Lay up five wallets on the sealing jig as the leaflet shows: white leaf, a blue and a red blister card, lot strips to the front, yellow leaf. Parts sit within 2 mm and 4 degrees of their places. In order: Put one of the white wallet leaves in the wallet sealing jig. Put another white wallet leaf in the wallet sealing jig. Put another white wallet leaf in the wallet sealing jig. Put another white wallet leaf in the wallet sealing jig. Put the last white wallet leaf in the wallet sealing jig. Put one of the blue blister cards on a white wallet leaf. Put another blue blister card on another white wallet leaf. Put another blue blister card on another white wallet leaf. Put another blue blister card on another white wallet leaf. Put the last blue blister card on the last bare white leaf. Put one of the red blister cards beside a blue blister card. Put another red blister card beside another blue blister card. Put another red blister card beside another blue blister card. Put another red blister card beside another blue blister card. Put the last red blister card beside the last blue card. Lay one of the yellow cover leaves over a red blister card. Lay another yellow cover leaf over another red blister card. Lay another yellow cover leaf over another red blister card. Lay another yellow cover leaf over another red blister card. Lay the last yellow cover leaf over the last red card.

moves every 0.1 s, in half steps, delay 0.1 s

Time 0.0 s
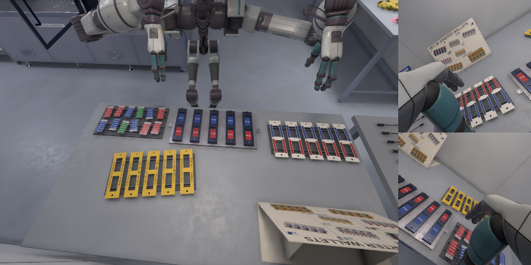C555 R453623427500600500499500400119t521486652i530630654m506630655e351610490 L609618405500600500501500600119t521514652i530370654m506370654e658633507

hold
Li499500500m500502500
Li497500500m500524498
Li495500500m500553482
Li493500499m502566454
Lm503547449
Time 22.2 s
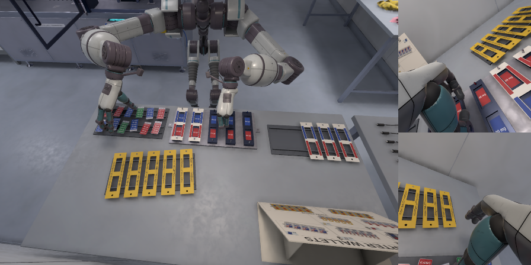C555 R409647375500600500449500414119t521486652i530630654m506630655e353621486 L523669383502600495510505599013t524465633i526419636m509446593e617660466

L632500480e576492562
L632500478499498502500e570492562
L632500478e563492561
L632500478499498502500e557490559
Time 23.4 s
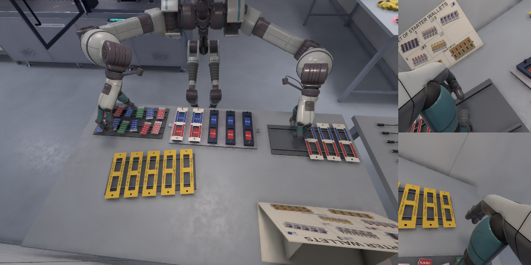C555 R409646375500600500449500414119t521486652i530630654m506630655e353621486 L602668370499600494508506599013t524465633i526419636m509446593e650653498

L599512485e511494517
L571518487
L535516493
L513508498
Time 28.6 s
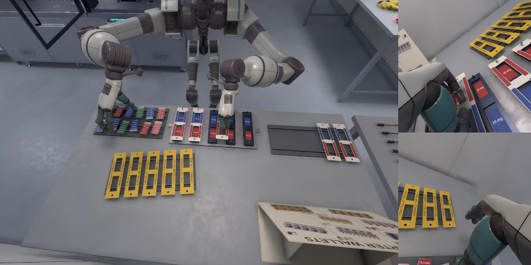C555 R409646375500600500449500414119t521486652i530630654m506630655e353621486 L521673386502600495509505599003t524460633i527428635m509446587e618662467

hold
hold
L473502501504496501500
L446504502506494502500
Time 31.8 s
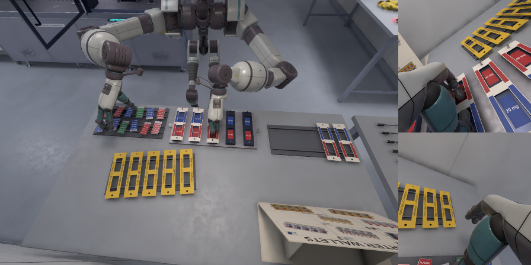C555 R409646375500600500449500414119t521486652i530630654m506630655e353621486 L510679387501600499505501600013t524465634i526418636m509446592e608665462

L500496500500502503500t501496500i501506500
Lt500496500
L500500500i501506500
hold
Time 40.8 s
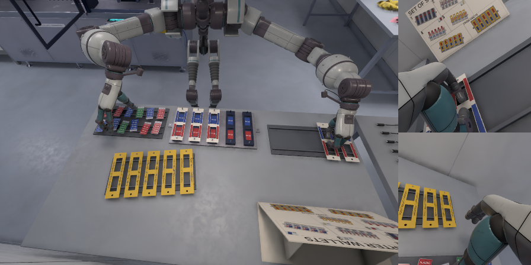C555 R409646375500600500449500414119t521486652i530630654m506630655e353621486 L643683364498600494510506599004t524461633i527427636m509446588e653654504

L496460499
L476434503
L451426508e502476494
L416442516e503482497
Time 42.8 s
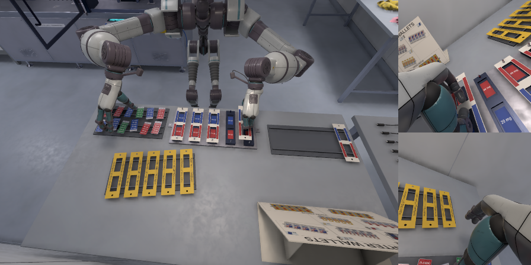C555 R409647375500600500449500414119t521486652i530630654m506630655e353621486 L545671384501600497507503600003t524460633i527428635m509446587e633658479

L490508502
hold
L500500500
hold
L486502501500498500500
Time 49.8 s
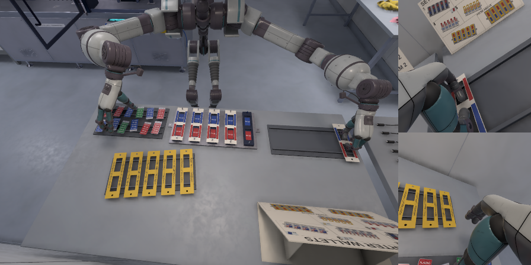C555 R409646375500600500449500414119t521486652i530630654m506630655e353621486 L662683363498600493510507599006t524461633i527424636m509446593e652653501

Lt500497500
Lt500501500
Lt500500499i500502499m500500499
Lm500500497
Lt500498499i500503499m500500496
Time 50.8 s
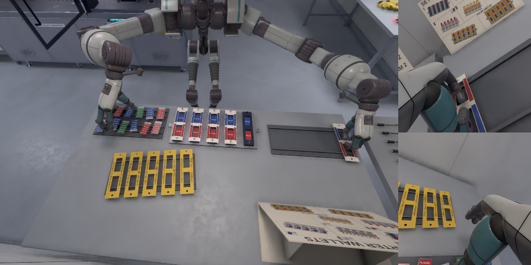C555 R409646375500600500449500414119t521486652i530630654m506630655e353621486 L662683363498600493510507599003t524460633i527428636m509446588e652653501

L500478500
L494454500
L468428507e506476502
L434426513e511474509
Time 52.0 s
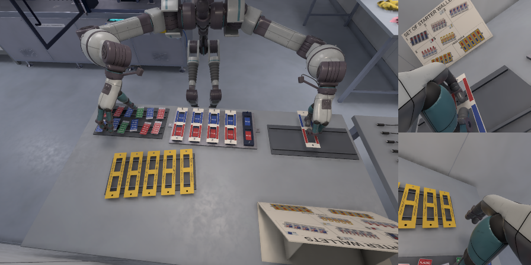C555 R409646375500600500449500414119t521486652i530630654m506630655e353621486 L612668373501600495508505600003t524460633i527428636m509446587e654651504

L359500527e474514462
L357500526503500500500e466514453
L362502527e463514451
L367506527503500500500e460516451
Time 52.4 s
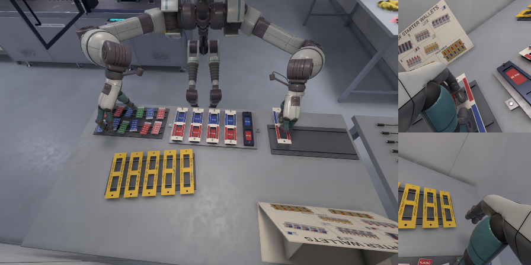C555 R409646375500600500449500414119t521486652i530630654m506630655e353621486 L584668378501600496508504600003t524460633i527428636m509446587e649654497

L394520520e465518460
L426526513
L464524509
hold
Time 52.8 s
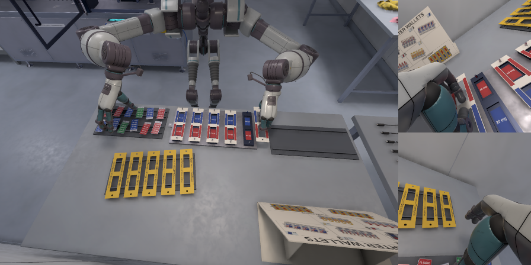C555 R409647375500600500449500414119t521486652i530630654m506630655e353621486 L564672382501600497508503600003t524460633i527428636m509446587e642657489

hold
hold
hold
L472502500499498502500
L446504502
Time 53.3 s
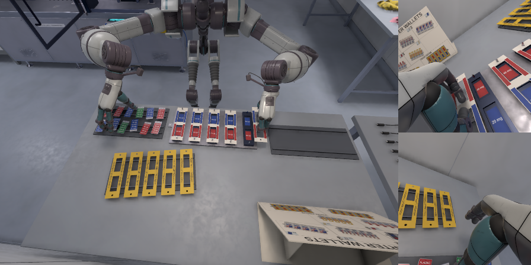C555 R409646375500600500449500414119t521486652i530630654m506630655e353621486 L564673383501600497508503600003t524460633i527428636m509446587e642658488

L435510503
L449514501
L470516501499500502500
L492514501
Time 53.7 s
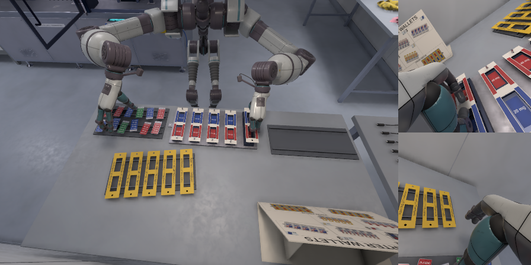C555 R409647375500600500449500414119t521486652i530630654m506630655e353621486 L553674383500600497507503600003t524460633i527428636m509446587e637660483

L502512501
L502510501
L500512500
L500514500
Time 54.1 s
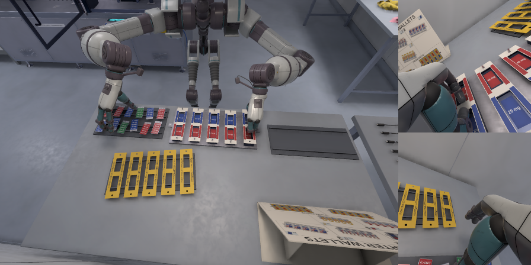C555 R409646375500600500449500414119t521486652i530630654m506630655e353621486 L552677383500600496507504600003t524460633i527428636m509446587e636662484

L500514500
L500510500t500499500e503496503
Lt500499500i500501500
Lt500501500i500499500
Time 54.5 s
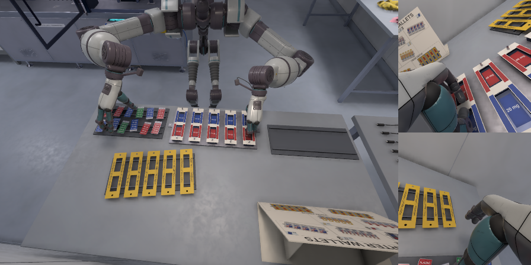C555 R409646375500600500449500414119t521486652i530630654m506630655e353621486 L552679383500600496507504600003t524460633i527428636m509446587e637663484

hold
Lt500502500i500498500
hold
Lt500503500i499496500m500500501
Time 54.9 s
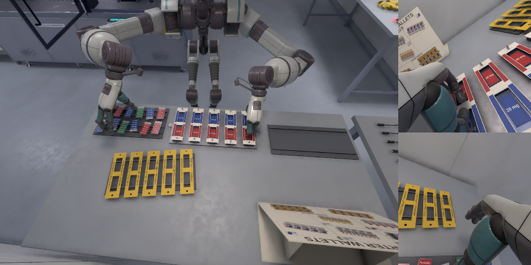C555 R409646375500600500449500414119t521486652i530630654m506630655e353621486 L552679383500600496507504600004t524461633i527427636m509446587e637662484

Lt500506501i499492500m500500502
Lt500505500m500500504
Lm500500504
Lt501500500
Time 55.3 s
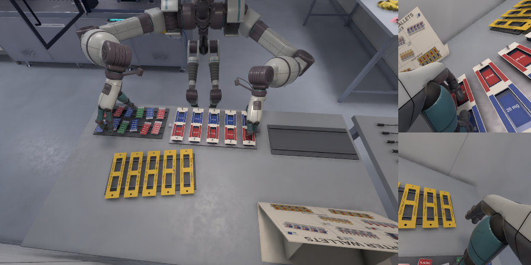C555 R409646375500600500449500414119t521486652i530630654m506630655e353621486 L552679383500600496507504600013t524466633i526420636m509446589e637662484

Lt501498500m500500502
Lt500498500
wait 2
L500480500
L497456503
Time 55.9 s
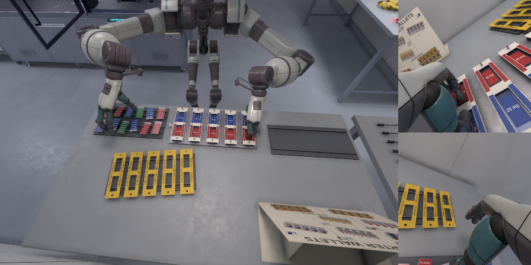C555 R409646375500600500449500414119t521486652i530630654m506630655e353621486 L552679383500600496507504600012t524465633i526419636m509446593e637662484

L484430513500498500500
L467420530503498500500
L444420547503496500500
L430428561504496498500e470468459
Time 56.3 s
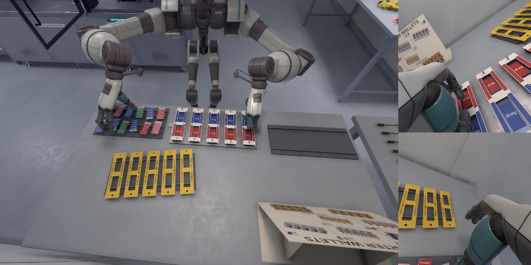C555 R409646375500600500449500414119t521486652i530630654m506630655e353621486 L549668386499600496506504600012t524465633i526419636m509446593e635658481

L421440572504494498500e464470456
L420444573506494500500e456472453
L421448572e453470453
L426452566503496500500e464444459
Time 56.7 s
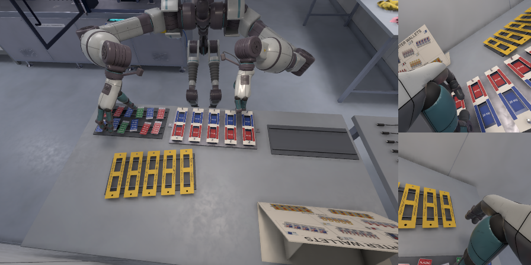C555 R409646375500600500449500414119t521486652i530630654m506630655e353621486 L535655399500600498502502600012t524465633i526419636m509446593e628653473

L438462555503498500500e482430472
L456472539e493432484
L478486523e496462492
hold
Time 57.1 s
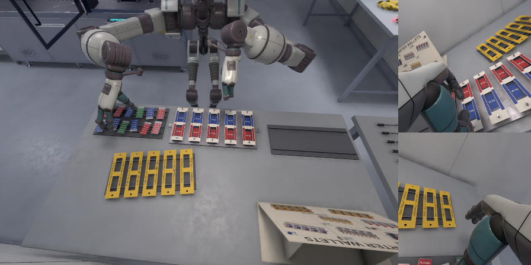C555 R409646375500600500449500414119t521486652i530630654m506630655e353621486 L523647410500600499500501600012t524465633i526419636m509446593e624641467

hold
hold
hold
B500499500
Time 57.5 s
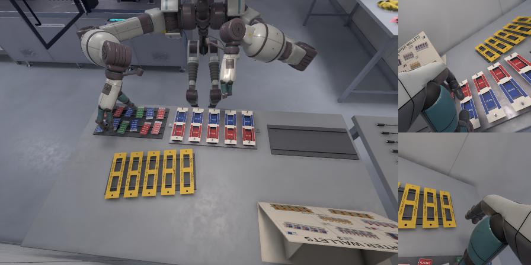C555 R409646375500600500449500414119t521486652i530630654m506630655e353621486 L522647411500600500500500600012t524465633i526419636m509446593e624639467

B501497501
B502493501
L498500499 B503488502
B503483502
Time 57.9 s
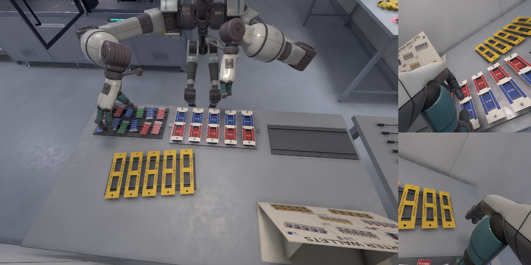C555 R408646374500600500449500414119t521486652i530630654m506630655e352621485 L521647411500600500500500600012t524465633i526419636m509446593e623640467

B504480504
B505476504
B507473505
B507470505
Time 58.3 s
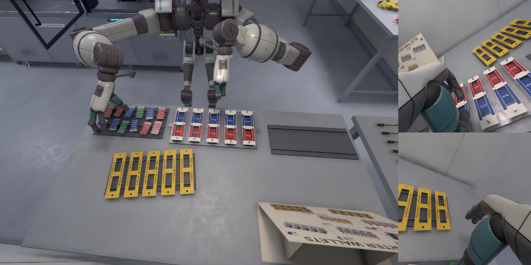C555 R402646372500600500450500413119t521486652i530630654m506630655e345621482 L514646410500600500499500600012t524465633i526419636m509446593e616639466

B508467505
B508464506
B509462506
B509461507
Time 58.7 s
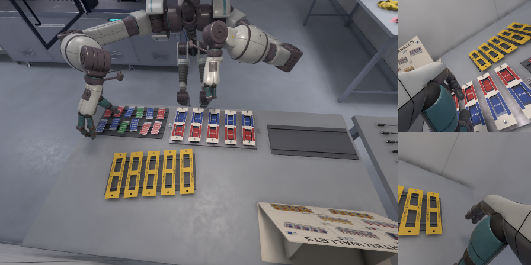C555 R391646367500600500452500412119t521486652i530630654m506630655e334621477 L503646407500600500498500600012t524465633i526419636m509446593e605640465

B509460507
B509459507
B509458507
B510458507
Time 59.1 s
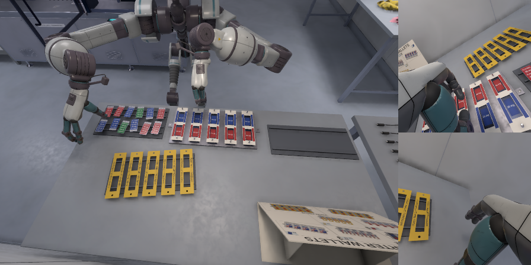C555 R379646361500600500453500412119t521486652i530630654m506630655e320621470 L490647403500600500496500600012t524465633i526419636m509446593e591640463

B510459507
B510460507
B509461506
B508463506
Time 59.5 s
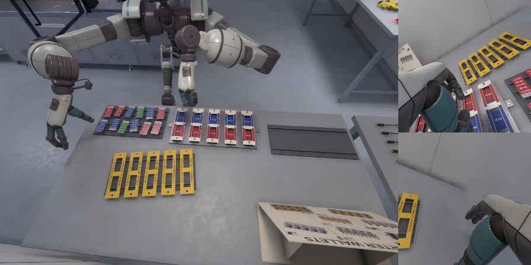C555 R367647355500600500455500411119t521486652i530630654m506630655e305621463 L477647399500600500494500600012t524465633i526419636m509446593e577640461

B508465506
B507467506
B507470505
B506474504
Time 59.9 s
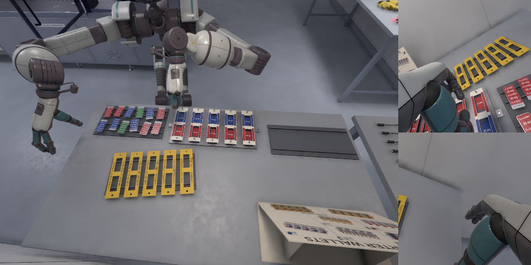C555 R357646350500600500457500410119t521486652i530630654m506630655e293621457 L466647396500600500492500600012t524465633i526419636m509446593e565639460

B505477504
B504480504
B504484503
B503489502
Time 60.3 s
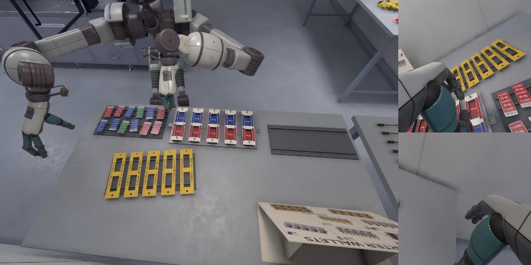C555 R351646347500600500458500409119t521486652i530630654m506630655e285621452 L459647394500600500491500600012t524465633i526419636m509446593e557639458

B502493501
hold
hold
hold
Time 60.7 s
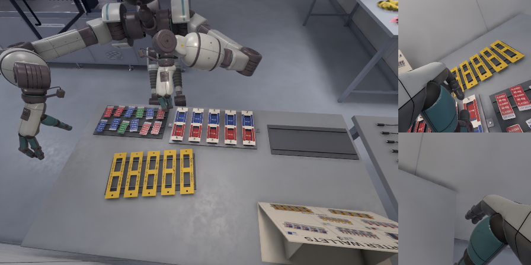C555 R349647346500600500458500409119t521486652i530630654m506630655e282621451 L457647393500600500491500600012t524465633i526419636m509446593e554639458

hold
hold
hold
R499500476 L482512509500520500500t500504500i499496499
R500500448 L466522518500542500500t500505500i499495499
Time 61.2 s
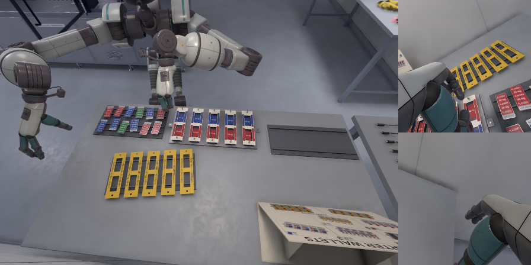C555 R349646346500600500458500409119t521486652i530630654m506630655e282621451 L458647393500600500491500600012t524465633i526419636m509446593e554640458

R501502415 L455532522500562500500
R501502396500502500500 L456532521499572502500
R500500403 L456532521500578503500e516532521
R500500426 L458530522500578503500
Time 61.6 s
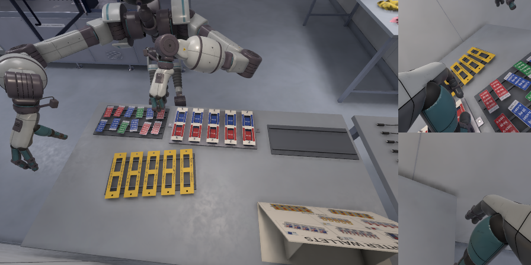C555 R349647331500600501457501410119t521486652i530630654m506630655e291621443 L450652397501600500528500596019t524470633i525414635m509446593e555645460

R500498460 L458528522500578503500
L458528522500580503500
L458528522500580503500
R497500500 L455530522502578504500
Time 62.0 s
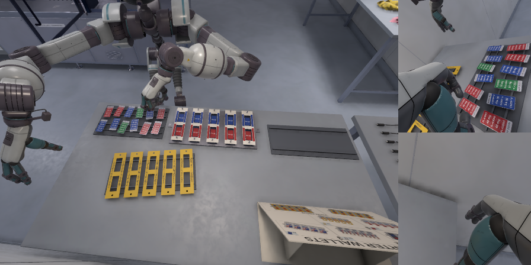C555 R349646321500600501457501410119t521486652i530630654m506630655e298620438 L441658401501600499574500568020t524470633i525414635m509446593e555651461

L451534524502578504500
L445538524502576501500
L447540526502554501500e456526471
L452536522502528501500e467520480
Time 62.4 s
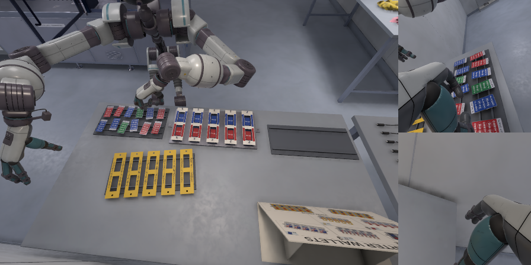C555 R349647321500600500457500410119t521486652i530630654m506630655e297620438 L432664406499600499598501520020t524470633i525414635m509446593e548658457

L471524515502510501500e485512493
hold
hold
L500500500500500500500
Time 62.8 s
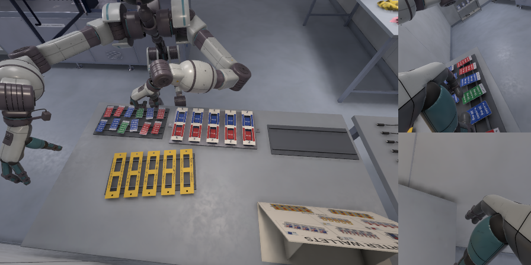C555 R349646321500600500457500410119t521486652i530630654m506630655e297620438 L425669409499600500600501507020t524470633i525414635m509446593e544661454

L500500500
L500510503
L502526504
L502542504
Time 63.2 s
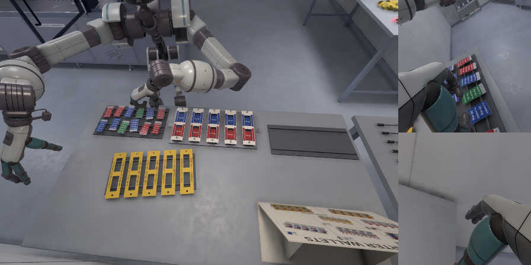C555 R349647321500600500457500410119t521486652i530630654m506630655e297620438 L425670409499600500600501507020t524470633i525414635m509446593e544661454

L502552501
L502552501
L500544503498500499500
L499528502
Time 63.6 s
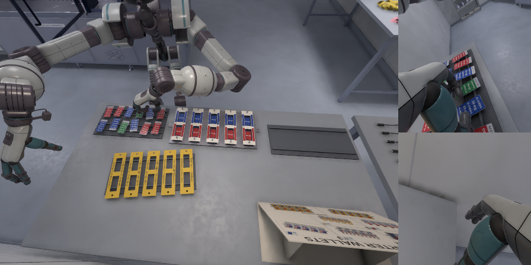C555 R349647321500600500457500410119t521486652i530630654m506630655e297620438 L426679410499600500600501507020t524470633i525414635m509446593e545666457

L500512500
hold
hold
Lt500497500i500503500
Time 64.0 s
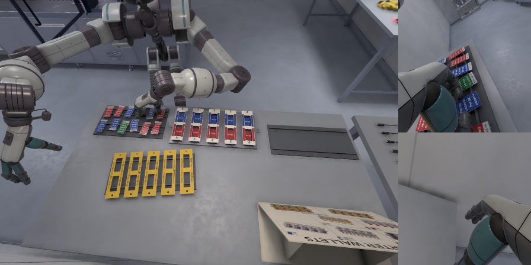C555 R349646321500600500457500410119t521486652i530630654m506630655e297620438 L426683410499600499600501507020t524470633i525414635m509446593e545668458

Lt500495500i500505500
hold
Lt500501500i500499500
Lt500500499i500501499m500500499
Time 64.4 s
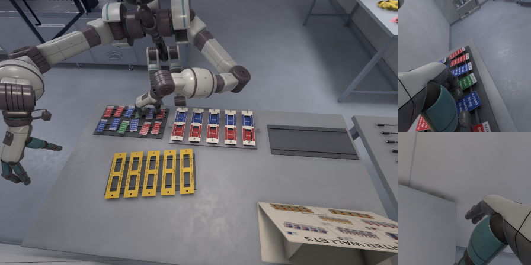C555 R349646321500600500457500410119t521486652i530630654m506630655e297620438 L426682410499600499600501507015t524467633i526417635m509446593e545668458

Lt500499499i500503499m500501496
hold
Lt500498500m500500496
Lt501497499i501503499m500500496
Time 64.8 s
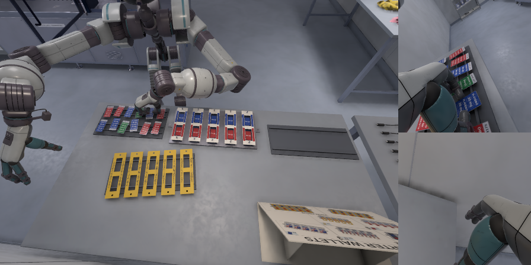C555 R349646321500600500457500410119t521486652i530630654m506630655e297620438 L426682410499600499600501507014t524467633i526418635m509447589e545668458

Lm500500496
Lm500500496
L500498500i500504499m500500496
L500480500
